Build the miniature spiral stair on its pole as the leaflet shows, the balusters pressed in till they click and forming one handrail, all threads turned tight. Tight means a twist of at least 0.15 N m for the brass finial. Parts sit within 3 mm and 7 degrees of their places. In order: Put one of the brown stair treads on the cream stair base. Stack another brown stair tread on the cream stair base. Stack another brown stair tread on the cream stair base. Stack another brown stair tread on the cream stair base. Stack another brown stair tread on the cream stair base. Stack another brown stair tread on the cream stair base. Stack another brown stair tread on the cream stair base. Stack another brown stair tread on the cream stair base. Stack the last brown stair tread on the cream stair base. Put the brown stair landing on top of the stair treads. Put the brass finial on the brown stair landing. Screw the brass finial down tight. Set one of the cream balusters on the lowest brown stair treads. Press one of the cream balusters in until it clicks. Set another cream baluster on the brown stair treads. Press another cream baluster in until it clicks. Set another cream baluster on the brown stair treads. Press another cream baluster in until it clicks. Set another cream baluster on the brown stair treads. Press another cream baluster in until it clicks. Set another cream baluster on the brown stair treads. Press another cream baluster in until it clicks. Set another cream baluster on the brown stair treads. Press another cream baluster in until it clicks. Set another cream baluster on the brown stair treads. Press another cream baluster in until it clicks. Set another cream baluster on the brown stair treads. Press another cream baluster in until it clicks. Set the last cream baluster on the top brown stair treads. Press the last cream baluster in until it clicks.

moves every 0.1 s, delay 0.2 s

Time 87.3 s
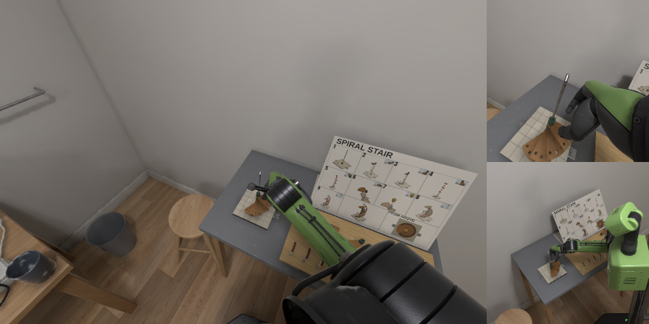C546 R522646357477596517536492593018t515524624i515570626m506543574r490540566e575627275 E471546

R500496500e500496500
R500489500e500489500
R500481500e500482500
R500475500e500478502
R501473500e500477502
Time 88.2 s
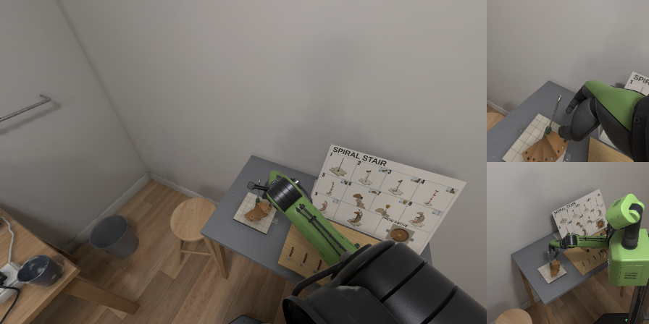C546 R522645357477596517536492593018t515524624i515570626m506543574r490540566e575625276 E471546

R500477500e500478500
R500478500e500478500
R500482500e501478498
R501489500e501484498
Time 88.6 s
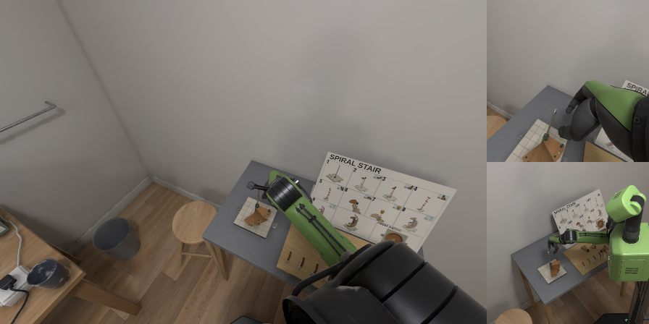C546 R522645357477596517536492593018t515524624i515570626m506543574r490540566e574627276 E471546

hold
R500500500
hold
hold
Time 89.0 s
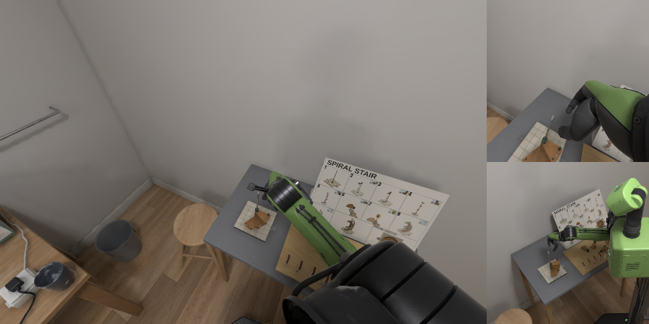C546 R523646357477596517536492593018t515524624i515570626m506543574r490540566e575627275 E471546

hold
R506507500501499499500
R514517501503497499500
R522528499504495499500
